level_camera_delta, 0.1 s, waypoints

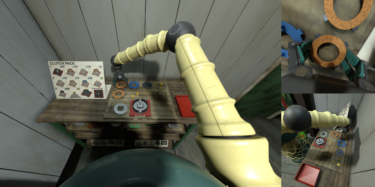R -185 563 688, 1 100 0, -100 1 -1, 98. Base. Head -5 45. Camera 1395, 0 71 71, 100 0 0

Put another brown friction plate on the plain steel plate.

R521473470500489500496 B500500500 E501499
